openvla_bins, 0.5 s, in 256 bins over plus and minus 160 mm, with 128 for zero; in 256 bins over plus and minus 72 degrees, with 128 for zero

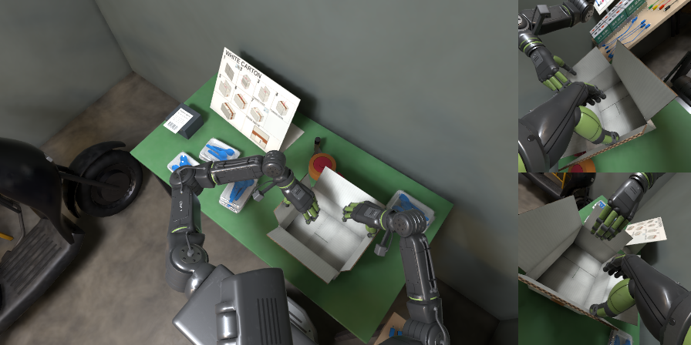R 320 174 1128, 7 45 89, -77 -55 33, 75, tips 16 3 125, 21 94 126, 4 93 125, -13 94 121, -28 95 107. L 128 132 1167, 7 46 89, -77 -54 34, 76, tips 15 -3 125, 21 -94 126, 4 -94 125, -12 -94 121, -28 -95 107. Base. Camera 1311, -7 -46 -89

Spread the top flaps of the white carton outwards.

152 156 144 128 128 128 255 128 112 124 128 137 127 128 137 128 128 138 128 128 136 124 108 126 163 128 128 128 255 129 143 124 128 120 127 128 119 128 128 120 128 128 124 125 128 128 128
